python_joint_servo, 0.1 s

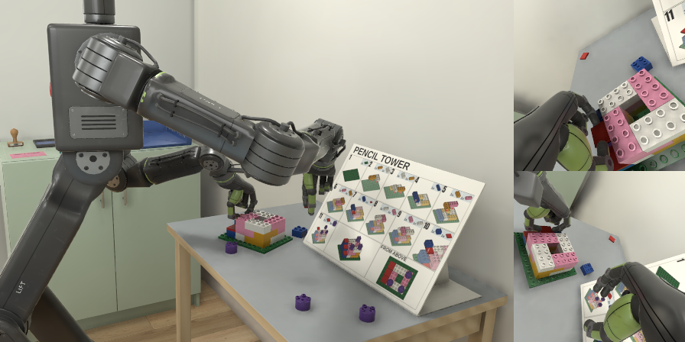R joints 63 28 -77 85 82 -53 -25, 500 -20 140, 0 0 -100, 27 96 0, 43, tips 15 18 124, 24 76 125, 6 76 125, -10 40 66, -22 39 60. L joints -2 11 -31 117 -27 -97 65, 369 165 49, -1 0 -100, -78 -63 0, 16, tips 17 -25 107, 18 -67 108, 6 -45 62, -10 -42 56, -22 -41 51. Torso joints 472. Base. Camera 68 -1175 549, 24 94 -26, 97 -24 3
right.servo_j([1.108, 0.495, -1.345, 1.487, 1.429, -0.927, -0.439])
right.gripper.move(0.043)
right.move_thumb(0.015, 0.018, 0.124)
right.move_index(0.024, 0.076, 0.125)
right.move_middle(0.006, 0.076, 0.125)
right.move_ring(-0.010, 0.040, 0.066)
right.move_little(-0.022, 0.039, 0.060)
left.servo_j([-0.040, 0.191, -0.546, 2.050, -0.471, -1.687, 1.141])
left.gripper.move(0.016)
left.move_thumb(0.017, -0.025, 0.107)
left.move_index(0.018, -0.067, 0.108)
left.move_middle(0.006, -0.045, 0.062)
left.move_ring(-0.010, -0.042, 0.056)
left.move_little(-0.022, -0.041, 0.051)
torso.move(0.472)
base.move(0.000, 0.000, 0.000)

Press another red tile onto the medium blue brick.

right.move_little(-0.021, 0.039, 0.060)
left.servo_j([-0.044, 0.193, -0.544, 2.045, -0.470, -1.680, 1.144])
left.gripper.move(0.001)
left.move_thumb(0.017, -0.031, 0.104)
left.move_index(0.019, -0.058, 0.105)
left.move_ring(-0.011, -0.043, 0.056)
left.move_little(-0.021, -0.041, 0.051)
